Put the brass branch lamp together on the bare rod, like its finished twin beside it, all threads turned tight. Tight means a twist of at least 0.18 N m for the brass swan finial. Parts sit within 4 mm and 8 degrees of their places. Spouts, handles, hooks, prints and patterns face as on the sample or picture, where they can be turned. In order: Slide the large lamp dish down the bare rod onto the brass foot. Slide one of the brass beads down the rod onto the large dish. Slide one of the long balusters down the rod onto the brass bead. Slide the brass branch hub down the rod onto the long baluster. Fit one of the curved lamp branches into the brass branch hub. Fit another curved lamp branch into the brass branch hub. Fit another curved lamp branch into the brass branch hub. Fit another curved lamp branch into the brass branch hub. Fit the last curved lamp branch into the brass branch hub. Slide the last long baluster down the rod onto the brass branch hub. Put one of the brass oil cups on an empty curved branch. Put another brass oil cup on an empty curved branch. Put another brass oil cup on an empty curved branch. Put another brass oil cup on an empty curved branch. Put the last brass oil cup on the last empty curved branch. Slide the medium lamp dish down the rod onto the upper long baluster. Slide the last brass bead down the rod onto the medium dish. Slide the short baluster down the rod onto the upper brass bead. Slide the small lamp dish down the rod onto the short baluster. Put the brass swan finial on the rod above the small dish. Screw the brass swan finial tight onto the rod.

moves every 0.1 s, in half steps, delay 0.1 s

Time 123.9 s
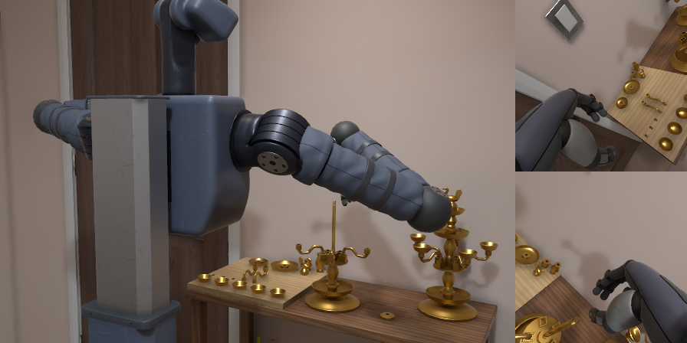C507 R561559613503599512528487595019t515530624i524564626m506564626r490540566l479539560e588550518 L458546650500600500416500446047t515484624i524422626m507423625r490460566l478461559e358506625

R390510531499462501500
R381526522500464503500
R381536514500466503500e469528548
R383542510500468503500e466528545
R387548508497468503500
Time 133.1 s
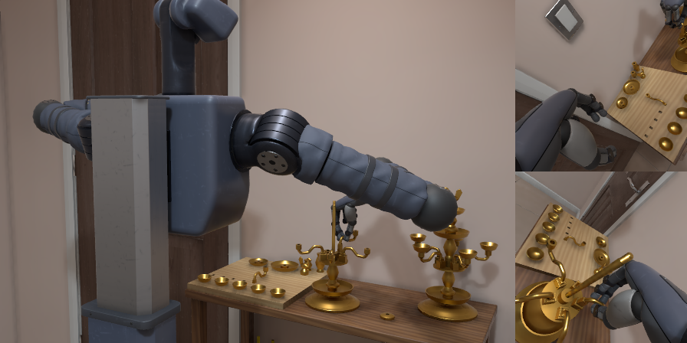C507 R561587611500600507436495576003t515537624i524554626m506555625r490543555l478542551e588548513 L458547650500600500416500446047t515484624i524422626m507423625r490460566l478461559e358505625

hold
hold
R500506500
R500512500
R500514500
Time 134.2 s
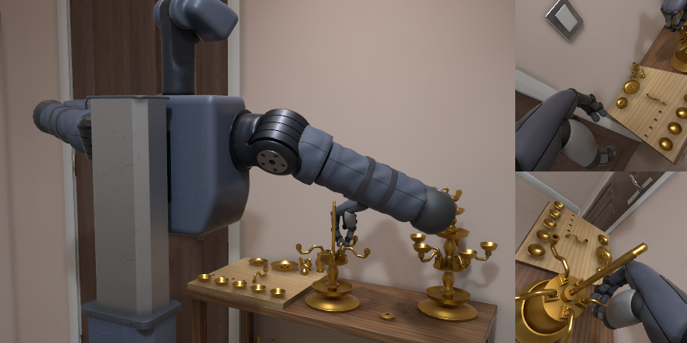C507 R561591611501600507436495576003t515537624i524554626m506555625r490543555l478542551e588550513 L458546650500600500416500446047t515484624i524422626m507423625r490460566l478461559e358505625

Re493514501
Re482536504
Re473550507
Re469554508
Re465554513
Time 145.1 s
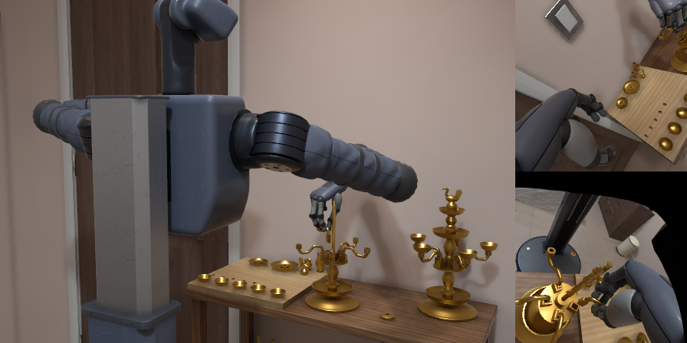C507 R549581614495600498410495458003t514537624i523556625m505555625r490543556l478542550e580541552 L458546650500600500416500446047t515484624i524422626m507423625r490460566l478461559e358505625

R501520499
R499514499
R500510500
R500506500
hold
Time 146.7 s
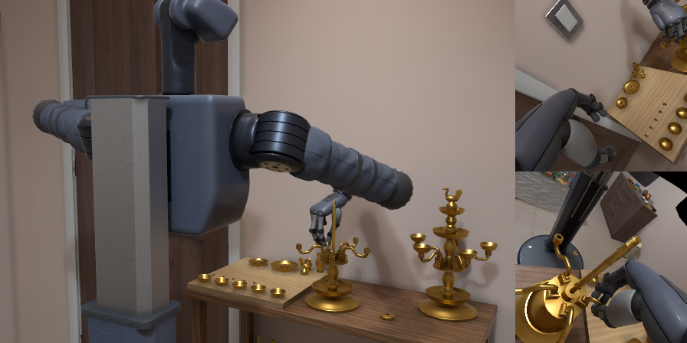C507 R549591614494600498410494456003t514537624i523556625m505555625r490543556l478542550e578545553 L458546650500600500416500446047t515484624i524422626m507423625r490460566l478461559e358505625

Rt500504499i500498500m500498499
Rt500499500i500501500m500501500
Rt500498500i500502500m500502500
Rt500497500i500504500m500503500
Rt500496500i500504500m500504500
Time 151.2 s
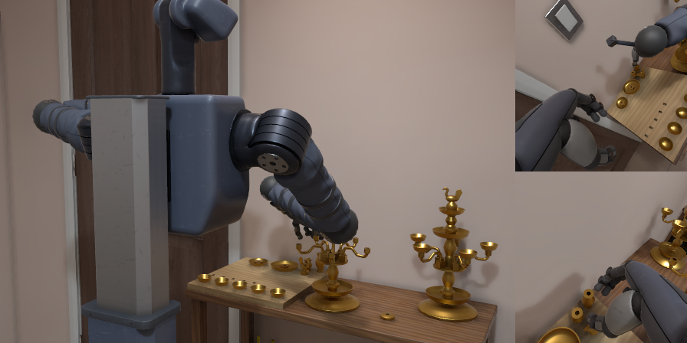C507 R543598656509587548599499484035t515522625i524572625m506572626r490540566l479539560e550568564 L458547650500600500416500446047t515484624i524422626m507423625r490460566l478461559e358505625

R540538526507546499500
R530528518504532499500
R520516511501520499500
R510508504
R503502500501502499500
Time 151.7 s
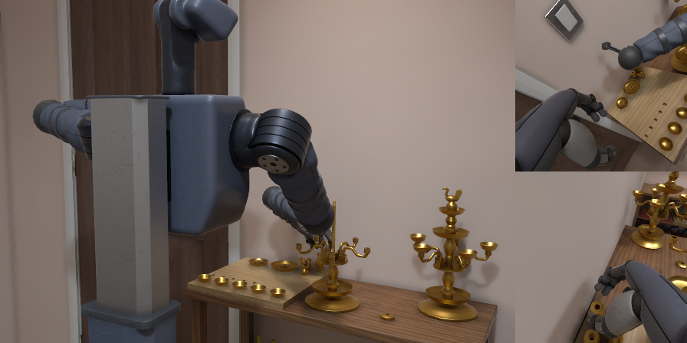C507 R552606661525585546588500452036t515521625i524572625m506572626r490540566l479539560e537565574 L458547650500600500416500446047t515484624i524422626m507423625r490460566l478461559e358505625

hold
hold
R501508499
R500518497
R499526499500500503500e503500500
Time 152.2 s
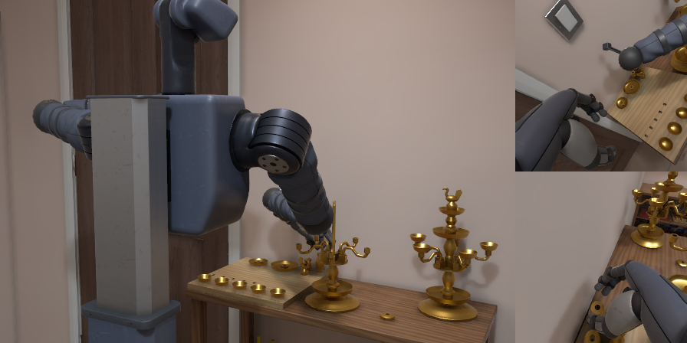C507 R552607661526585546588500452036t515521625i524572625m506572626r490540566l479539560e537565574 L458546650500600500416500446047t515484624i524422626m507423625r490460566l478461559e358505625

R499530499e506494503
R501524499500500500500
R500516500
R500510500
hold
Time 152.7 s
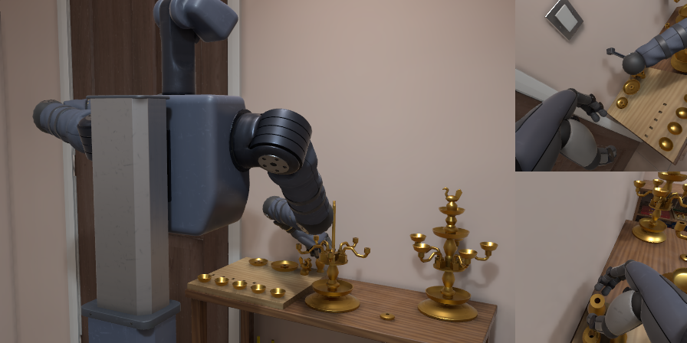C507 R552614661525585547588500452036t515521625i524572625m506573626r490540566l479539560e537565574 L458546650500600500416500446047t515484624i524422626m507423625r490460566l478461559e358505625

hold
Rt500505500i500496500m500495500
Rt500506500i500495500m500494500
Rt500506500i500495500m500494500
Rt500505500i500495500m500494500
Rt500505500i500495500m500494500
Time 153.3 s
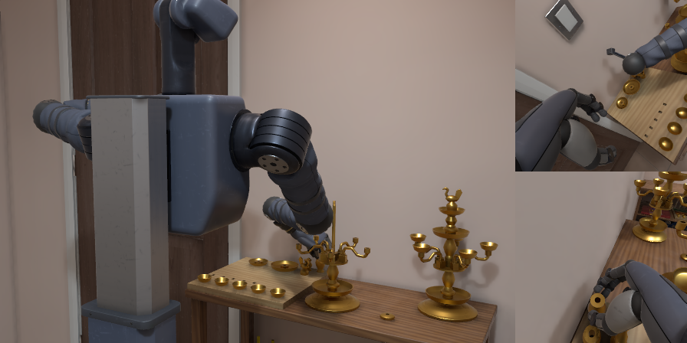C507 R552614661525585547588500452026t515527625i524568625m506567626r490540566l479539560e537565574 L458546650500600500416500446047t515484624i524422626m507423625r490460566l478461559e358505625

Rt500505500i500495500m500494500
Rt500500499i500495500m500499500
Rt500500499i500495500
Rt500505499i500499500m500497499
Rt501512498i499498499m500494498r500500498l500500499
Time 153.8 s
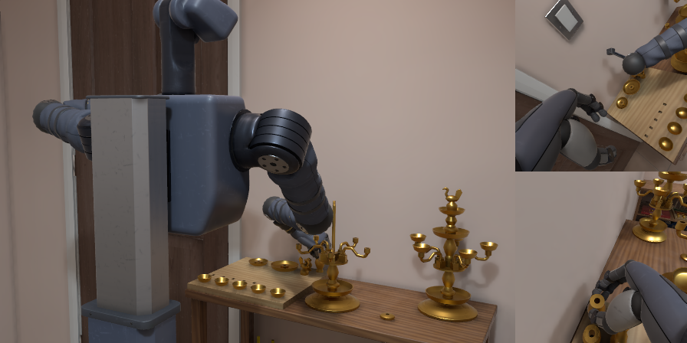C507 R552614661525585547588500452019t515528625i524561626m507562626r490540566l479539560e537565574 L458546650500600500416500446047t515484624i524422626m507423625r490460566l478461559e358505625

Rt501515497i499497499m499494498r500500497l500500497
Rt501513497i499495498m499493497r500500497
Rr500500497l501500497
Ri499494498r500500497
Rr500500497l501501498
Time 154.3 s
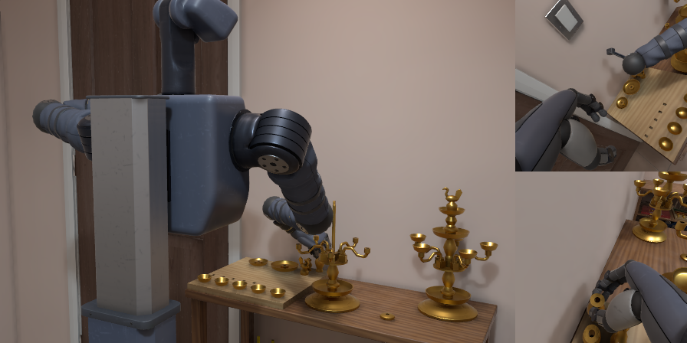C507 R552614661525585547588500452016t515531625i524562626m506561626r490540563l479539556e537565574 L458546650500600500416500446047t515484624i524422626m507423625r490460566l478461559e358505625

Rr500500497l500500498
Rt500513496m500493497l500500498
Ri499494498r500501497l500500498
Rl500501498
Ri499493498m500492497
R501502499r499501499l500501499
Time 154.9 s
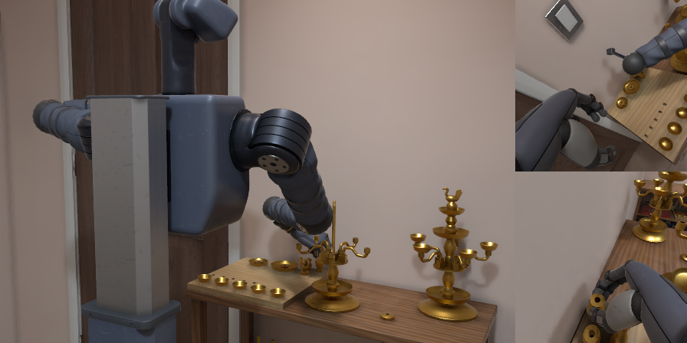C507 R552614661525585547588500452016t515531625i523562626m506561626r491541557l479540552e537565574 L458546650500600500416500446047t515484624i524422626m507423625r490460566l478461559e358505625

Rt500514496l500501499
Rt500515496r499501499
Rm499492496r500502499
Ri499493497
R500496500
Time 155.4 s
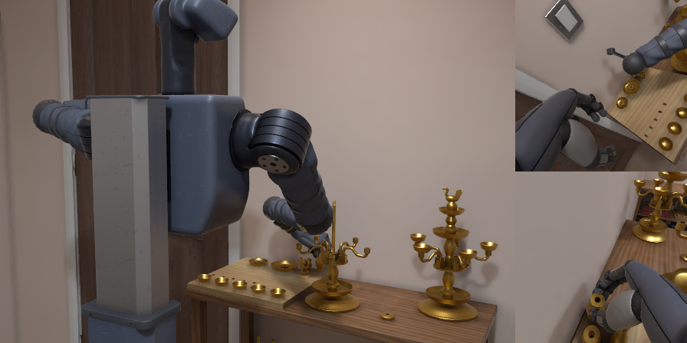C507 R552614661525585547588500452015t515531625i524562626m507561626r490542556l478542551e537565574 L458546650500600500416500446047t515484624i524422626m507423625r490460566l478461559e358505625

R500484497500498500500
R497464492500490500500
R490444482500480500500
R485428467500466500500
R480416458499454499500e584500448
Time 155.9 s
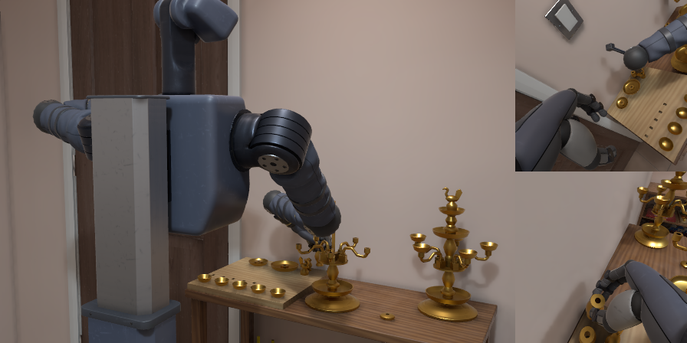C507 R551607659521585548591500459015t514531625i523561625m506560625r490543556l478542551e542566570 L458547650500600500416500446047t515484624i524422626m507423625r490460566l478461559e358505625

R479412450499448499500e588488446
R480412449499446499500e584480445
R483414449499444499500t502516495i499493498m500493497e578474445
R487412448499444499500e574468444
R494410446499444499500e571462441
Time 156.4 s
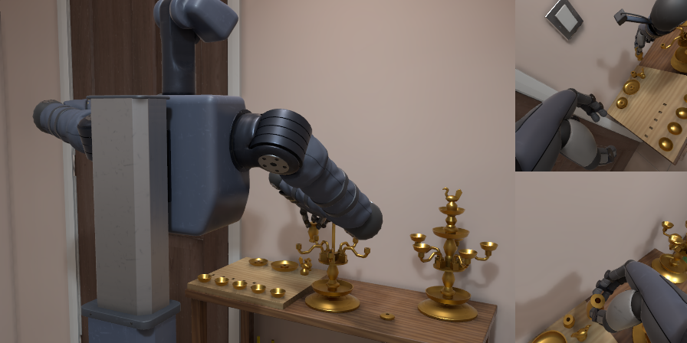C507 R544582645495586551599499512015t514531625i524561625m506561625r490543556l478542551e569561552 L458547650500600500416500446047t515484624i524422626m507423625r490460566l478461559e358505625

R502410445499444499500e569456436
R511414443500444500500e568452427
R520418443500444500500e565446418
R527422442499444499500e560440410
R533428439499444499500e551438401
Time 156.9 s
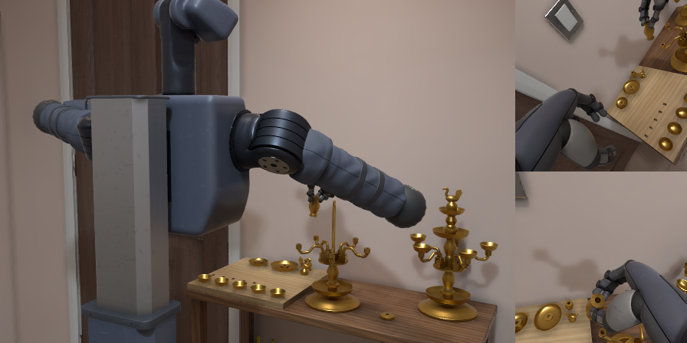C507 R545561631473586543583498555015t515531625i524562625m507561625r490543556l478542551e583551536 L458547650500600500416500446047t515484624i524422626m507423625r490460566l478461559e358506625

R534434438500442500500
R535440436501440499500
R531448438503444500500
R524458442501452501500
R514472452501464501500
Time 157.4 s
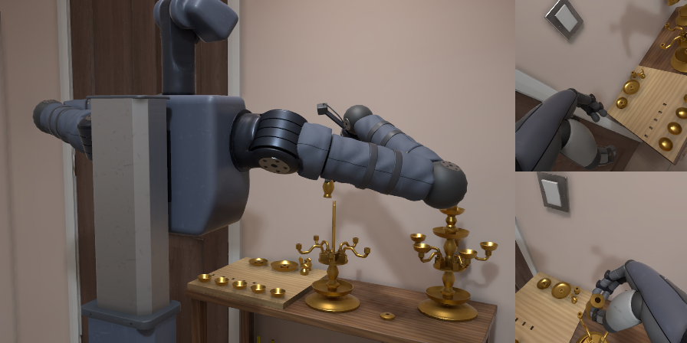C507 R553544611456587521539497592015t515531625i524562625m507561625r490543556l478542551e593534507 L459546650500600500416500446047t515484624i524422626m507423625r490460566l478461559e358505625

R506484466501476501500
R503494480500486500500
R501496493
hold
hold
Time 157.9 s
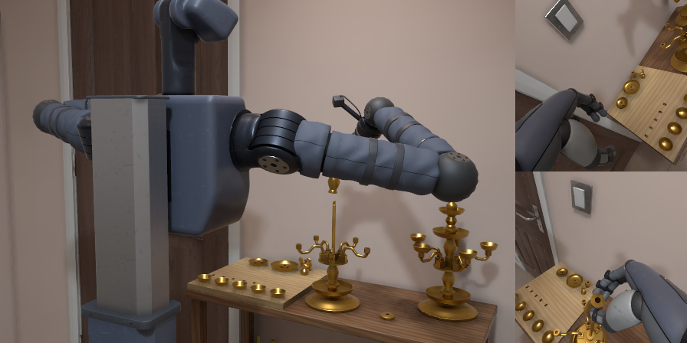C507 R554541604453587514523497597015t515531625i524562625m507561625r490543556l478542551e593532502 L458546650500600500416500446047t515484624i524422626m507423625r490460566l478461559e358505625

hold
R500502500499500496500
R499506499499500490500
R499514499500502489500
R497520500499502490500t503515495m499492497
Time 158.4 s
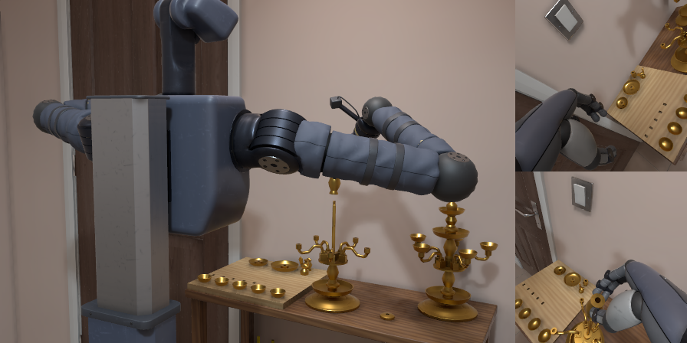C507 R555542604457589514523496597015t515531625i524562625m507561625r490543556l478542551e593532502 L458546650500600500416500446047t515484624i524422626m507423625r490460566l478461559e358505625

R499520499499500493500
R500516500
R500512500
R499510499
hold
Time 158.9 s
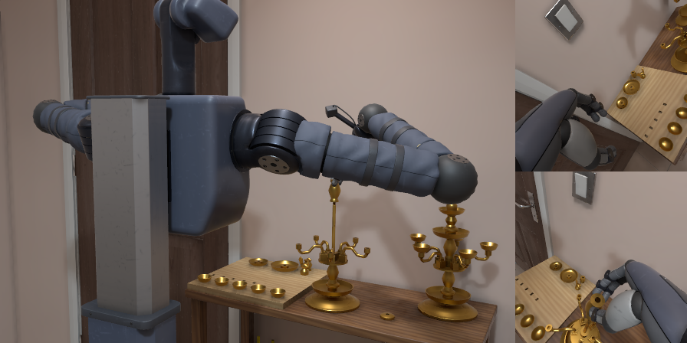C507 R555547604461591513523496597015t516531624i524562625m506560625r490543556l478542551e593533502 L459546650500600500416500446047t515484624i524422626m507423625r490460566l478461559e358505625

hold
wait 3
Rt501515496
R499496499
hold
hold
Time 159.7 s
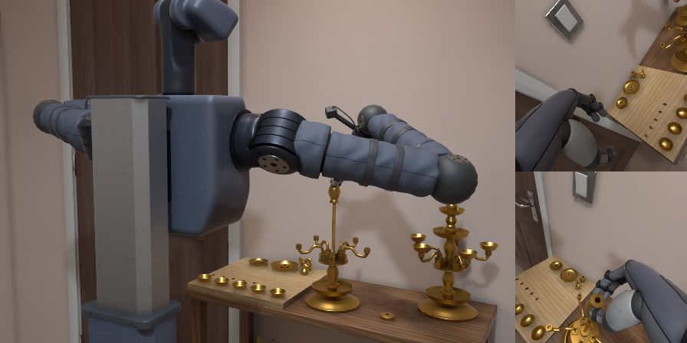C507 R554548604461591513523496597015t516531625i524562625m506560625r490543556l478542551e593533502 L458547650500600500416500446047t515484624i524422626m507423625r490460566l478461559e358505625

hold
R500508500
R500522500
R501538499
R500554497
R499576499t500515495m500493497
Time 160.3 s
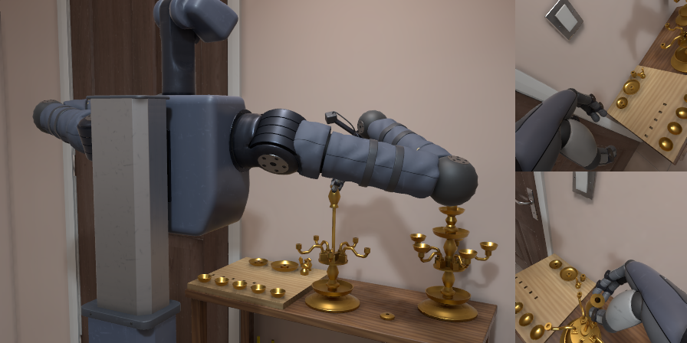C507 R555554604461591514523496597015t516531625i524562625m506560625r490543556l478542551e592534499 L458547650500600500416500446047t515484624i524422626m507423625r490460566l478461559e358505625

R499592499
R500592500
R500580500
R499558499
R500538500
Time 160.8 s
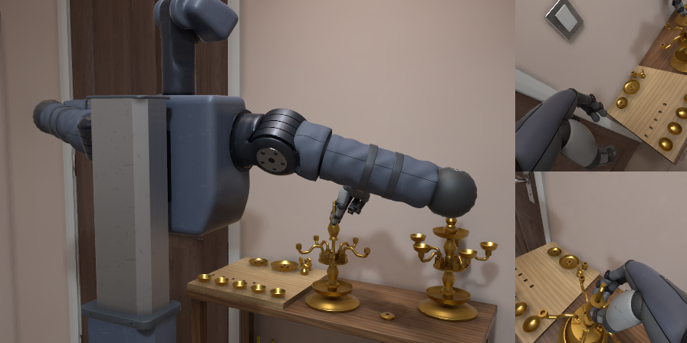C507 R555575604461591513523496597015t514531624i524562625m506560625r490543556l478542551e590539496 L458546650500600500416500446047t515484624i524422626m507423625r490460566l478461559e358505625

R500524500
R499516499
R500508500
hold
hold
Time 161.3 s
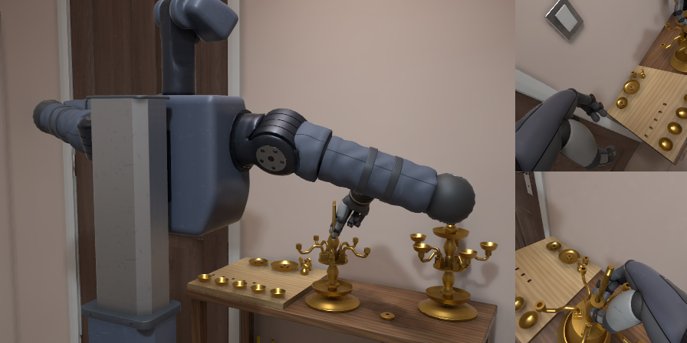C507 R554582604461591514523496597014t514531624i524562625m506560625r490543556l478542551e590541496 L458546650500600500416500446047t515484624i524422626m507423625r490460566l478461559e358505625

Rt502513497m500494498
Rt501506499i499497499m500497499
Rt500499500i500501500m500501500
R499500499t500499500i500502500m500502500
Rt500497500i500503500m500503500
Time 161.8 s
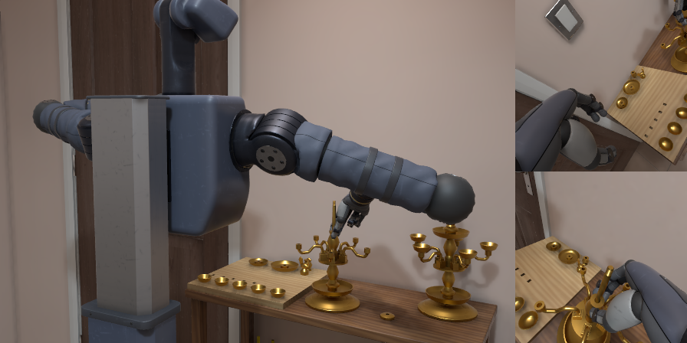C507 R554582604461591513523496597016t514530625i524563625m506561625r490543556l478542551e590541496 L458546650500600500416500446047t515484624i524422626m507423625r490460566l478461559e358505625

Rt500496500i500504500m500504500
Rt500491500i500509500m500510500r500499502l500499502
Rt500492500i500508500m500510500r500498506l500498505
Rt501494500r500499505l500499504
Ri500502500m500503500r500499502
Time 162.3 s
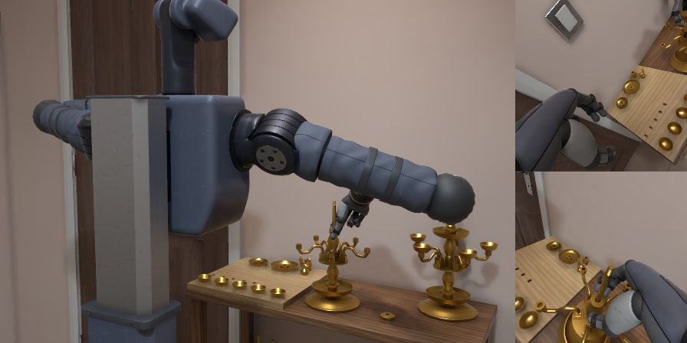C507 R554582604461591513523496597035t514522625i524572625m506571625r490542559l478540553e590541496 L458546650500600500416500446047t515484624i524422626m507423625r490460566l478461559e358505625

Rr500500502l500500502
hold
Rr500500502
R507492499r500500502l501500502
R518484499t500499500i500501500m500501500r500500502
R532478516499498496500r500500502
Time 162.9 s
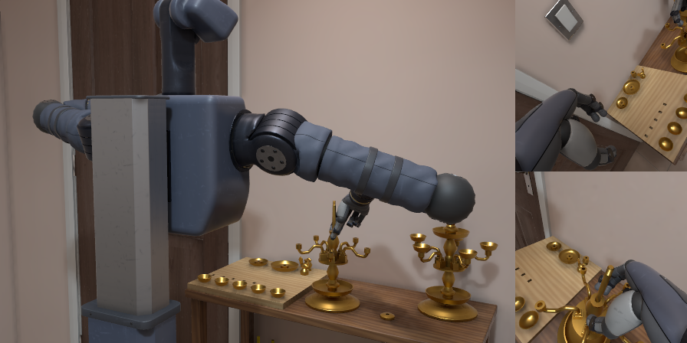C507 R555582604461591513523496597040t515519625i524574625m506574625r490541563l478540557e590541495 L458546650500600500416500446047t515484624i524422626m507423625r490460566l478461559e358505625

R542474540496494490500i500501500m500501500l500500501
R531476559494490486500t500498500i500502500m500502500r500499501l500499501
R507486572494488483500t500499500i500501500m500501500r500499501e500524588
R467498572496490482500t500497500i500503500m500503500
R428508564496490482500t500499500i500501500m500501500
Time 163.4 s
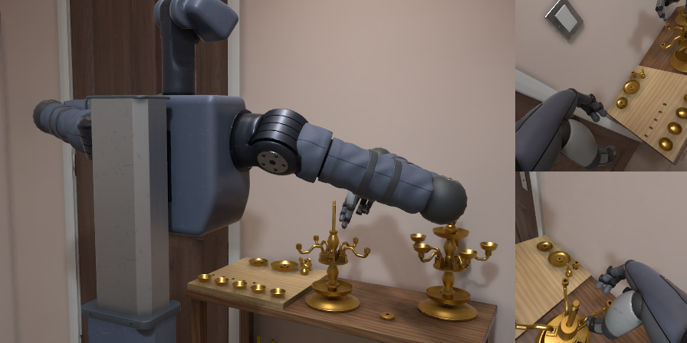C507 R562576615469595508516497599043t515518625i524576625m506576625r490540566l478539559e590544509 L459546650500600500416500446047t515484624i524422626m507423625r490460566l478461559e358505625

R399520552497492483500t500497500i500503500m500502500
R385528544499494487500t500499500i500501500
R381536537499494490500t500498500i500502500m500502500
R381538531499494490500
R384542525500494492500t500498500i500502500
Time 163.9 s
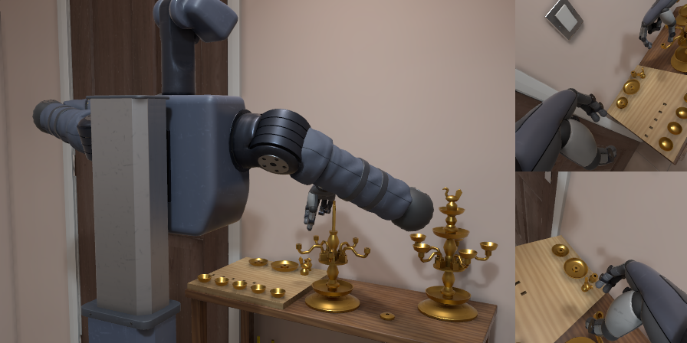C507 R537583629482598503508499600048t515515625i524578625m506579626r490540566l479539560e582554535 L458546650500600500416500446047t515484624i524422626m507423625r490460566l478461559e358505625

R383544521500496492500i500501500m500501500
R383548515500496492500i500501500m500501500e436534564
R383548513500494492500t500499500i500501500m500501500e432530559
R385550510499494493500m500501500e425532555
R384552508499496493500t500499500i500501500m500501500e419534549
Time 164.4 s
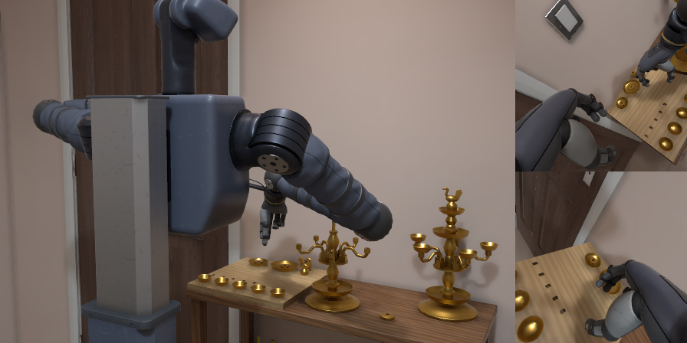C507 R505595635491600501503499600052t515513625i524580625m506580626r490540566l479539560e565564553 L458546650500600500416500446047t515484624i524422626m507423625r490460566l478461559e358505625

R385554507500496492500i500501500m500501500e415530545
R385554504501496493500t501498500i500501500m500501500e412526539
R395550503500496494500i500501500
R409544503500496494500
R432534500
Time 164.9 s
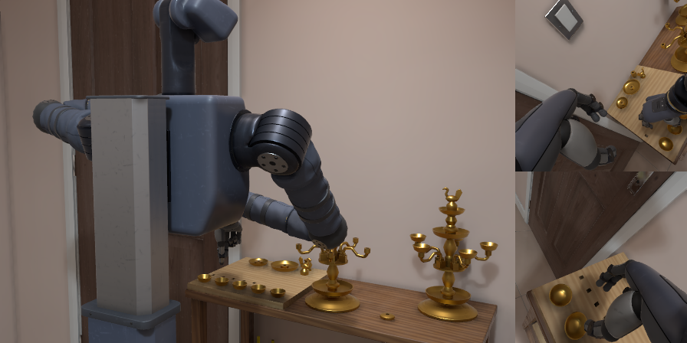C507 R474610636497600500499500600055t515512625i524582625m506582626r490540566l479539560e542572565 L458547650500600500416500446047t515484624i524422626m507423625r490460566l478461559e358505625

R458520500500498497500e467498515
R479510501e487490516
Re499494507
hold
hold
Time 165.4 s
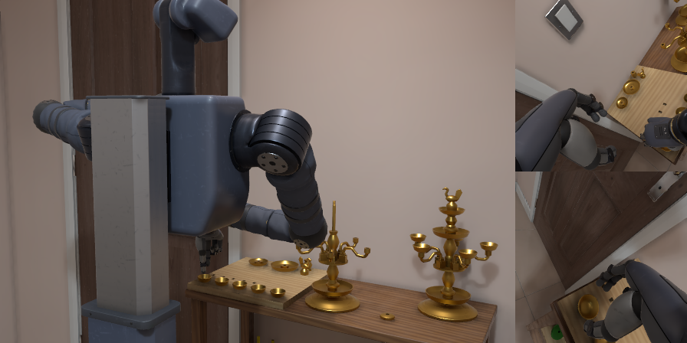C507 R463615637500600500498500600056t515511625i524582625m506582626r490540566l479539560e533572569 L458547650500600500416500446047t515484624i524422626m507423625r490460566l478461559e358506625

R500508497e503496500
R500516497e506492503
R500526497e507492507
R501530499e503498503
R501524501e500502497
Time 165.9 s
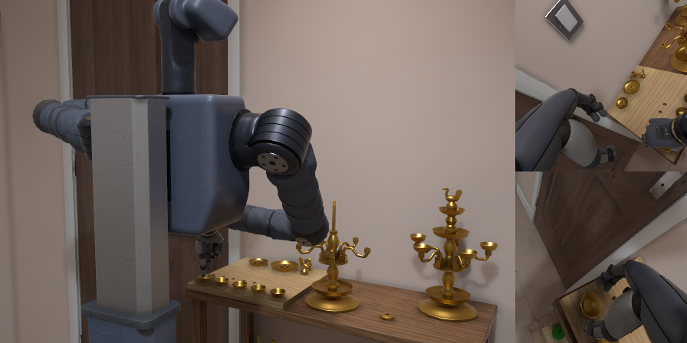C507 R463618636500600500498500600056t515511625i524582625m506582626r490540566l479539560e534571570 L458547650500600500416500446047t515484624i524422626m507423625r490460566l478461559e358505625

R500516500
R499508499
hold
hold
Rt500504500i500496500m500495500
Rt500512500i500489500m500489500
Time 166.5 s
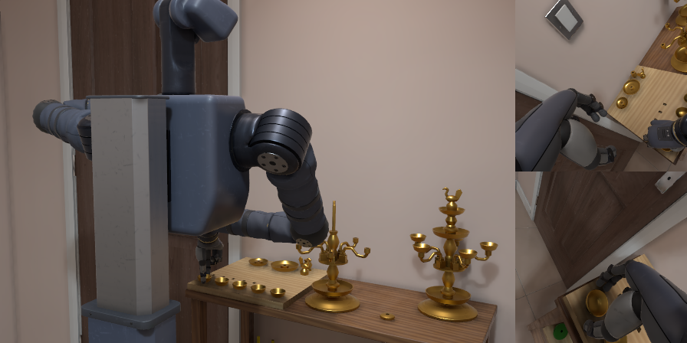C507 R463622636500600500498500600056t515511625i524582625m506582626r490540566l479539560e533571569 L458546650500600500416500446047t515484624i524422626m507423625r490460566l478461559e358505625

R501500499t500505500i500498500m500498500r500500499
Ri500498500m500498500r499500500
Rt500500499i500499500m500499500
Rt500506499i500495500m500495499r500500499l500500499
Rt500503500i500497500m500496500r501500500l501500500
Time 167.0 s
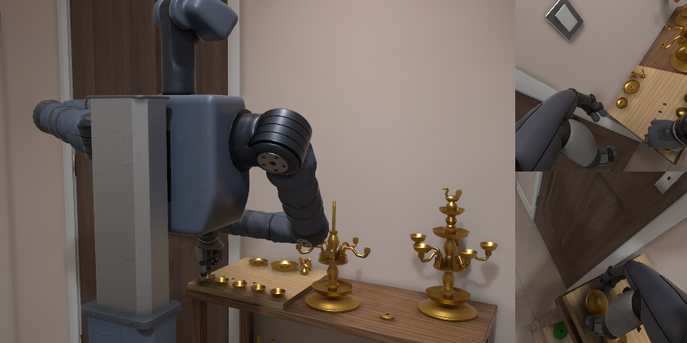C507 R463622636500600500498500600042t515518625i524575625m506575626r490540566l478539560e534571569 L458546650500600500416500446047t515484624i524422626m507423625r490460566l478461559e358505625

Ri500499500m500498500
Rt500506499i499497499m500497499r500501499l500501499
Rt500508498r500500497l500500497
Rt500510498i499495499m500495498l501500497
Rt501509499m500495499r500500497l501501497
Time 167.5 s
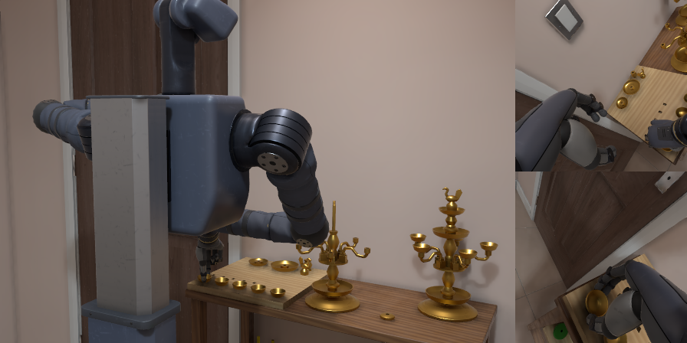C507 R463622636500600500498500600038t515520624i524573625m506573625r490541564l479539558e534571569 L458546650500600500416500446047t515484624i524422626m507423625r490460566l478461559e358505625

Rt501508499r500500497l501501498
Rl500500498
Rr500500497l500500498
R500498500
R500488500r500501497l500501498
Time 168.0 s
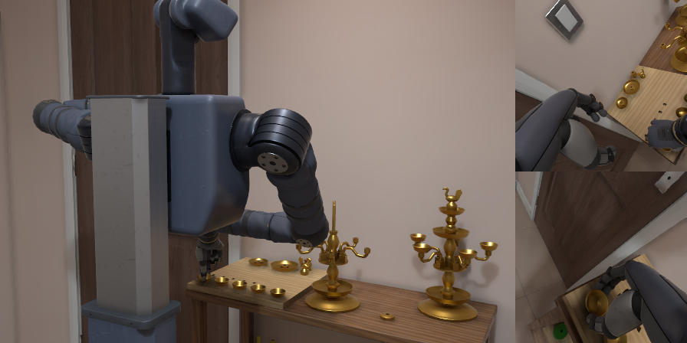C507 R463622636500600500498500600037t515521624i523572625m506572625r491540560l479540554e534571569 L458546650500600500416500446047t515484624i524422626m507423625r490460566l478461559e358505625

R501476499
R513468499
R528462497r499501499l500501499
R557454494500504500500
R583448490500506500500e571476486
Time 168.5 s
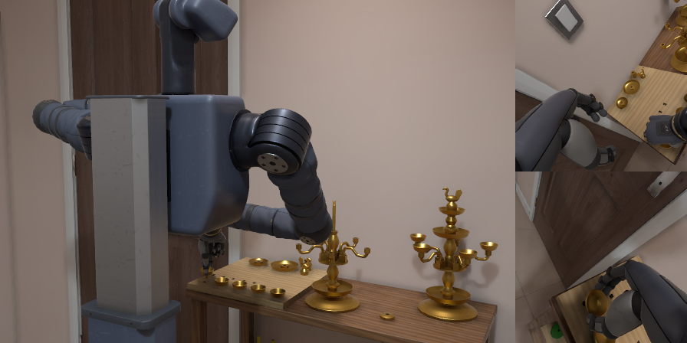C507 R466616636500600500498500600037t515521624i523572625m506572625r490541557l479541552e537570570 L458546650500600500416500446047t515484624i524422626m507423625r490460566l478461559e358505625

R603442487497506500500i500496500r500502499
R610440486497506500500
R613438486497508500500
R613438486497508500500e582460461
R613436486497508500500e579454458
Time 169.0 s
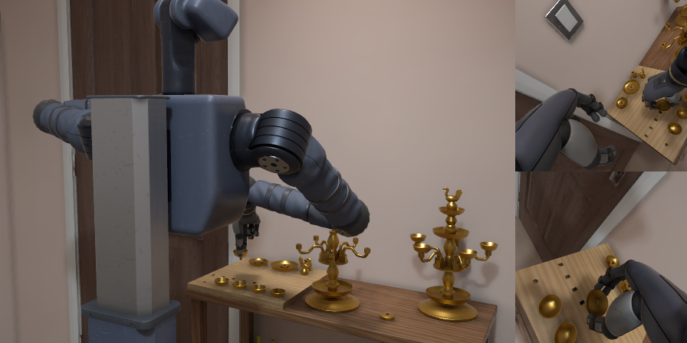C507 R493600633500600499504501600037t515521624i524572626m506572625r490543556l478542551e559562562 L458547650500600500416500446047t515484624i524422626m507423625r490460566l478461559e358505625

R613438486497510500500e572454453
R613438486497510500500
R613438486497510500500
R609440487497512500500
R600444490497514500500
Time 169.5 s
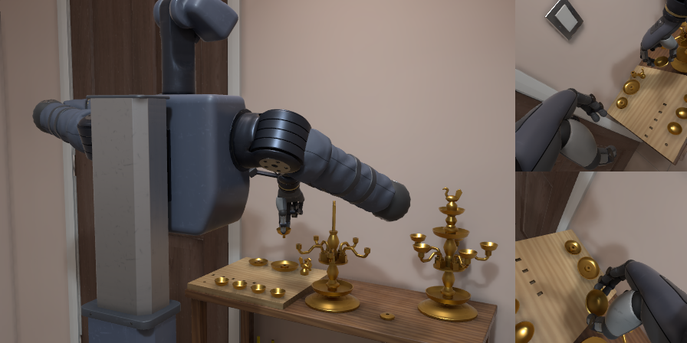C507 R525583629499600497513503599036t515521624i524572626m506572625r490543556l478542551e578550549 L458546650500600500416500446047t515484624i524422626m507423625r490460566l478461559e358505625

R581456493497512500500
R558472493497510500500
R533490496499508501500
R514502500
hold
